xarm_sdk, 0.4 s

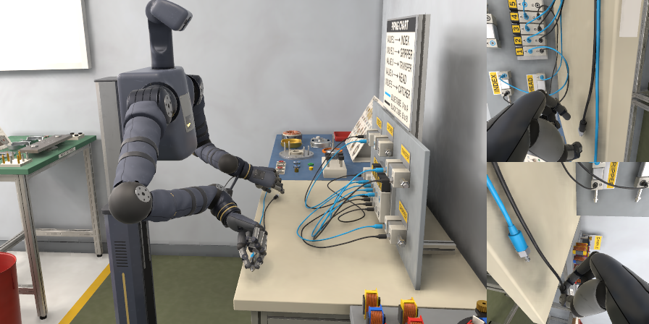R 354 -381 45, 5 -77 -64, 100 0 7, 0, tips 12 36 125, 16 59 126, 7 45 65, -10 42 58, -21 41 53. L 381 241 31, 37 68 -64, -90 42 -7, 25, tips 15 -19 124, 15 -74 126, 6 -44 74, -10 -40 66, -21 -39 60. Base. Camera 473 -1474 604, -12 96 -26, 99 11 -3
right.set_servo_cartesian([354.0, -381.1, 45.4, 173.3, 49.8, 84.9])
right.set_gripper_position(3)
right.move_thumb(12.1, 36.5, 124.5)
right.move_index(15.6, 58.6, 125.9)
right.move_middle(6.9, 44.9, 64.9)
right.move_ring(-9.7, 42.0, 57.6)
right.move_little(-21.3, 41.4, 52.8)
left.set_servo_cartesian([380.9, 241.4, 31.3, -173.4, 50.2, -110.1])
left.set_gripper_position(224)
left.move_thumb(15.2, -18.6, 124.4)
left.move_index(15.4, -74.1, 125.7)
left.move_middle(6.3, -43.7, 74.0)
left.move_ring(-10.0, -40.1, 65.9)
left.move_little(-21.0, -38.9, 59.8)
base.move(0.0, 0.0, 0.0)

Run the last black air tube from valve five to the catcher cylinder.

right.set_servo_cartesian([354.0, -381.2, 45.2, 173.3, 49.8, 84.9])
right.set_gripper_position(0)
right.move_thumb(13.6, 45.3, 121.9)
right.move_index(16.7, 50.0, 123.2)
right.move_middle(6.9, 44.9, 65.0)
right.move_ring(-9.8, 42.8, 56.8)
right.move_little(-21.2, 40.6, 52.8)
left.set_servo_cartesian([381.5, 241.6, 18.2, -173.8, 49.9, -106.8])
left.set_gripper_position(54)
left.move_thumb(15.7, -30.5, 123.9)
left.move_index(15.9, -61.4, 124.8)
left.move_middle(6.2, -44.1, 73.8)
left.move_ring(-10.0, -40.0, 65.8)
left.move_little(-20.9, -39.0, 58.8)
